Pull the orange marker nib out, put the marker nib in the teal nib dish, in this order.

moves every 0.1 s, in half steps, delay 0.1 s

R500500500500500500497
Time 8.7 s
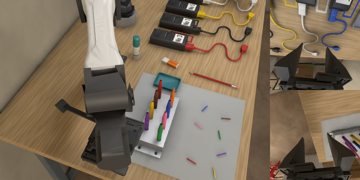C552 R478647320500600500535500594075 L607649517498600501535500594075

R508494507499502498500
R520484517496504495489
R536472533493508490500
R554462547491510484490
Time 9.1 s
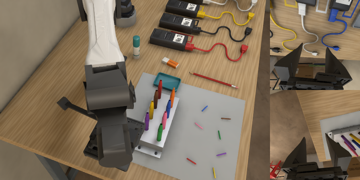C552 R481645322503600498538501593064 L607649517498600501535500594075

R568456559487512479500
R577456568485516476488
R583460573485518473500
R584466575484520472490
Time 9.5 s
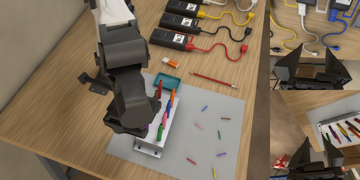C552 R495637335517598488547502588042 L607649517498600501535500594075

R584472575484520472500
R584476575485520473492
R583482573487518475500
R580490572486516478497
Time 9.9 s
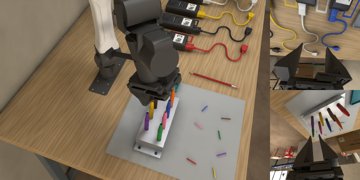C552 R514632351533591474560501580021 L607649517498600501535500594075

R570498565490514483500
R561506557493510488500
R549518546
R536528536
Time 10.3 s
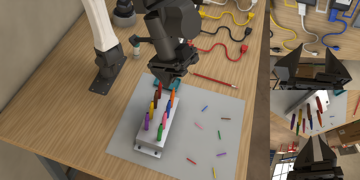C552 R526634361538587469564499577021 L607649517498600501535500594075

R522530523
R510526510
R504518505
hold
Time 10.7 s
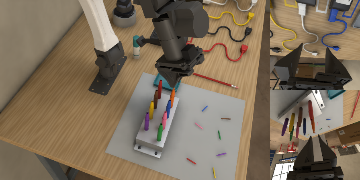C552 R528638363538587469564500577021 L607649517498600501535500594075

hold
hold
R499510498497502500494
R499518498
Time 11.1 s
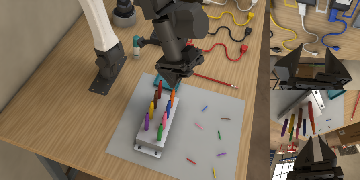C552 R528639363538587469564500577015 L607649517498600501535500594075

R499520498497500500500
R499516498
R499512498
R499510498
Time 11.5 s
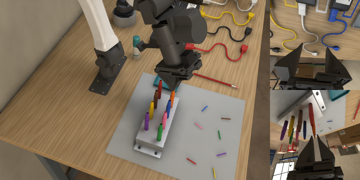C552 R528642363538587468564500577015 L607649517498600501535500594075

hold
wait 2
R499496498
R497492500
R497490500
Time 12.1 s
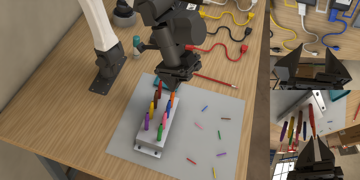C552 R528643363538587468564500577015 L607649517498600501535500594075

R499488498
hold
hold
R500490497497500500500
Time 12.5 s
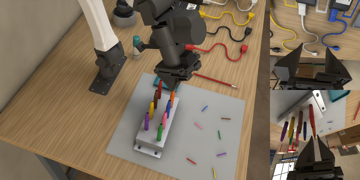C552 R527642363537587468564500577015 L607649517498600501535500594075

hold
hold
R500490497
R502488496
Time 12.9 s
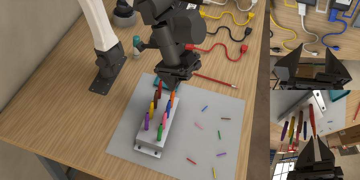C552 R527642363537587468564501577015 L607649517498600501535500594075

R502486496
R500488497
hold
hold
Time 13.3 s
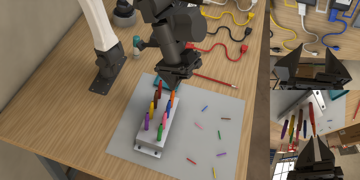C552 R528641363538587468564501577015 L607649517498600501535500594075

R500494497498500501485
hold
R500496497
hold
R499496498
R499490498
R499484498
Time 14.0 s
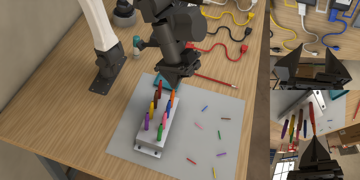C552 R528640363537587468564501577002 L607649517498600501535500594075

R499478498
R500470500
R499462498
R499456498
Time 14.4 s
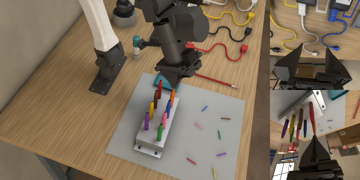C552 R528639363536588469564501577003 L607649517498600501535500594075

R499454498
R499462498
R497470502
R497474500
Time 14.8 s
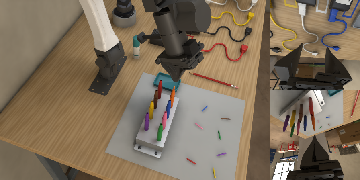C552 R528631363537587468564501577000 L607649517498600501535500594075

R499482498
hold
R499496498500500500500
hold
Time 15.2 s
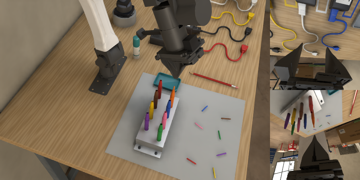C552 R528630363538587467564501577000 L607649517498600501535500594075

hold
R500504500500500500515 L500500500
R500510500
R500522500
R498532501
R497538500
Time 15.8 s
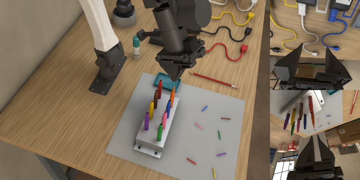C552 R528633363538587468564501577015 L607649517498600501535500594075

R497536500
R500530500
R500524500
R500520500
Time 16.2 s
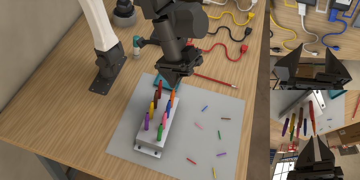C552 R528640363537587468564501577015 L607649517498600501535500594075

R500514500
R500508500
hold
hold
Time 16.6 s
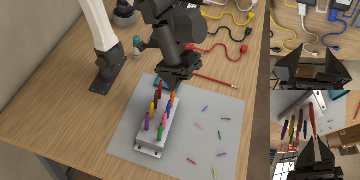C552 R528641363538587468564501577015 L607649517498600501535500594075

hold
R500502500499500498485
hold
hold
R500500500500500500500
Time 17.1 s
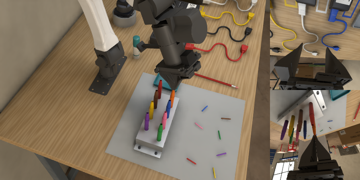C552 R528642363538587468564501577003 L607649517498600501535500594075

R500498500
R500494500
R500490500
R500484500
R500480500
R500476500
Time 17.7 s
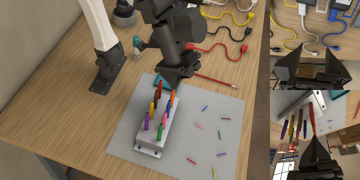C552 R528640363538587468564501577003 L607649517498600501535500594075

R499472498
R500472500
R500476500
R498478501
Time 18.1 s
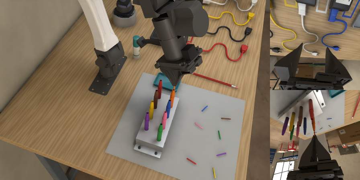C552 R528636362538586467564501577003 L607649517498600501535500594075

R500478500
R502480499
R502486499
hold
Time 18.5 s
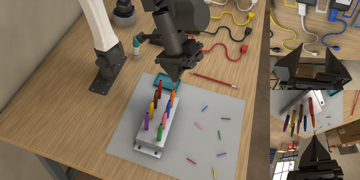C552 R528633363538587467564501577003 L607649517498600501535500594075

hold
R502496499
hold
R502496509502498503500
R503498528504494509500
R504500546507490517500
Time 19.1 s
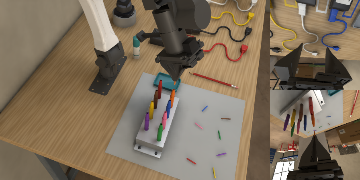C552 R528632364537587469564501577003 L607649517498600501535500594075

R505506561512486523500
R504512564516484528500
R504518564514484529500
R504524559514482529500
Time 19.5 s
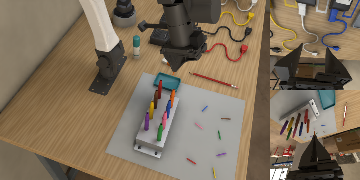C552 R529635377523596481554504584003 L607649517498600501535500594075

R502532553514482529500
R501538546515482531500
R502542540515484531500
R502548536515482531500
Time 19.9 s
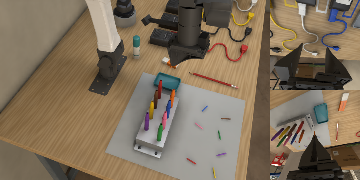C552 R529641386507599492543505590003 L607649517498600501535500594075

R501554532516482528500
R499560526516482528500
R495566521515482531500
R495566516513484528500
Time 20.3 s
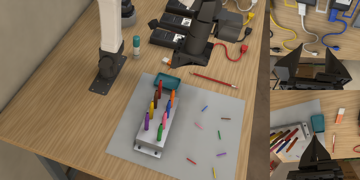C552 R529653391486599502530503595003 L607649517498600501535500594075

R495558514511488522500
R496546508508492514500
R496536505
R498526504
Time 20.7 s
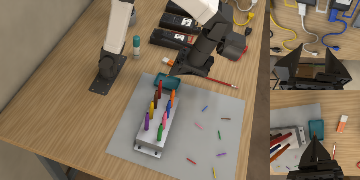C552 R529661393476597505525501597003 L607649517498600501535500594075

hold
hold
hold
R493516508
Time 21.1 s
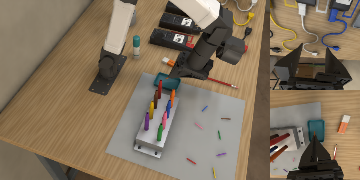C552 R529663393476597505525501597003 L607649517498600501535500594075

R490524510
R489528508
R493526508
R496522508
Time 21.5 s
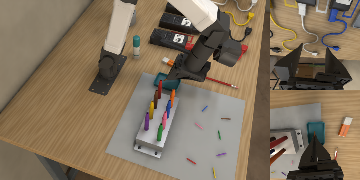C552 R527668394476597505525501597003 L607649517498600501535500594075

R496516505
hold
hold
hold
R498506504502500503512
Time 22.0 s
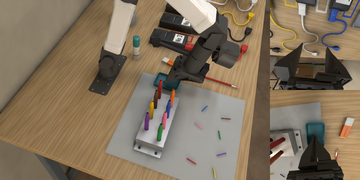C552 R527668394476597505524501597003 L607649517498600501535500594075

hold
R498506504
hold
R500494503502500499504
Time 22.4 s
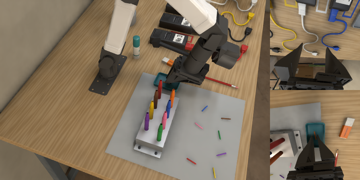C552 R527669394475597505524501597015 L607649517498600501535500594075

R500476503501500494500
R502452503498500487519
R507430502494498475500
R510418500492500466522
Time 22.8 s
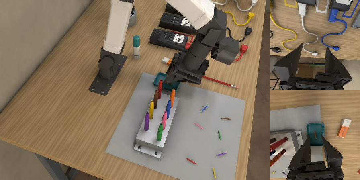C552 R527662394482598504524501597038 L607649517498600501535500594075

R508414501493500463500
R506424501493500470516
R503438500495498479500
R501454502497500485500
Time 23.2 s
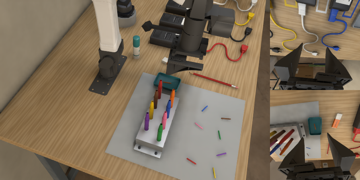C552 R528648394501600499524500597075 L607649517498600501535500594075

R501472502
hold
hold
hold
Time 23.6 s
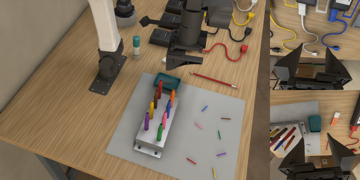C552 R528646394504600499525500597075 L607649517498600501535500594075

hold
hold
hold
hold
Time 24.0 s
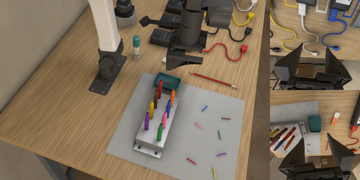C552 R528646394504600499525500597075 L607649517498600501535500594075

hold
hold
hold
hold
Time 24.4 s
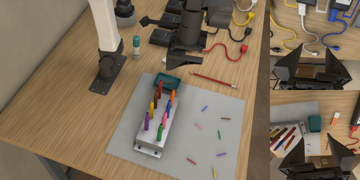C552 R528646394504600499525500597075 L607649517498600501535500594075

done
